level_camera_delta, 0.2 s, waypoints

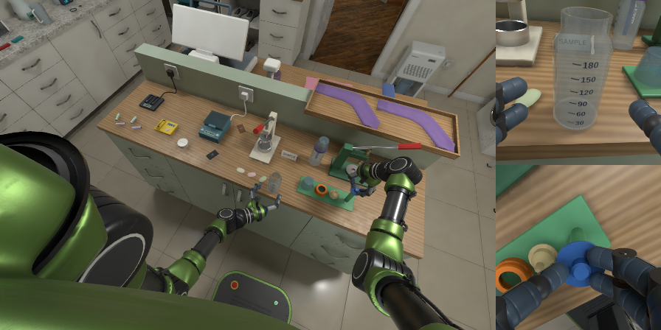R 451 822 398, 3 100 -1, 63 -3 -78, 15, tips 0 -16 145, 12 16 146, -12 16 146. L 89 880 410, 50 26 83, 86 0 -51, 81, tips 0 50 146, 12 -48 147, -12 -48 147. Base. Camera 948, 0 85 53, 100 0 0

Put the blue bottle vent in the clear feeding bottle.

R500502499500500500501t500499500i500500500m500500500 L500500500500500500501t500500500i500500500m500500500 B500500500
